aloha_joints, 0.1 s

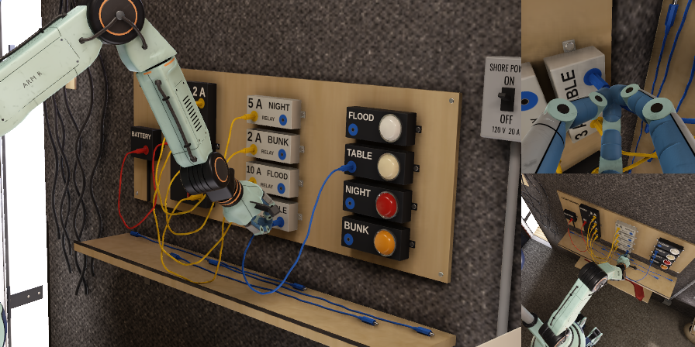R joints 4 36 109 138 37 56, 636 49 157, 78 34 -53, -63 36 -69, 0, tips 0 -2 147, 6 5 148, -4 7 148. Torso joints 246. Base. Camera -319 -1475 583, 52 84 -18, 85 -52 2
[0.075, 0.633, 1.902, 2.409, 0.648, 0.985, 0.00, 0.000, -0.002, 0.147, 0.006, 0.005, 0.148, -0.004, 0.007, 0.148, 0.246, 0.000, 0.000, 0.000]

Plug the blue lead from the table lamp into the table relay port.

[0.068, 0.650, 1.863, 2.410, 0.635, 0.995, 0.51, 0.000, 0.039, 0.107, -0.041, -0.024, 0.086, 0.041, -0.023, 0.085, 0.246, 0.000, 0.000, 0.000]
